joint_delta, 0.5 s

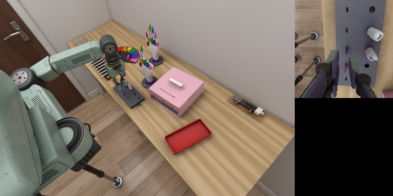R joints -101 106 79 117 70 97 72, 524 266 886, -9 1 -100, 100 0 -9, 15. Torso joints 584. Base. Camera 360 -337 1495, 28 55 -79, 78 -61 -15

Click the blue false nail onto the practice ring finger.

R500486525513523481495500 T501 B500500500
